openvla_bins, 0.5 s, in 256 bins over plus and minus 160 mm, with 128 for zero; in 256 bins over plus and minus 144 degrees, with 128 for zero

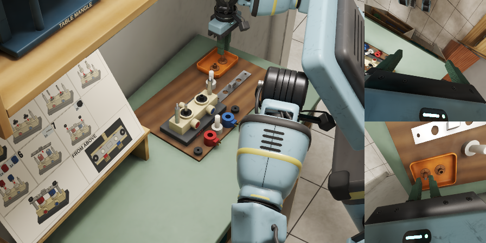R 132 -233 1701, 1 70 71, -63 56 -54, 19. L 175 92 1045, 1 70 71, -26 69 -68, 110. Base. Camera 1110, -1 -70 -71

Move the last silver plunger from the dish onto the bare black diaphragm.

128 136 136 128 128 128 44 128 128 128 128 128 128 255 128 128 128
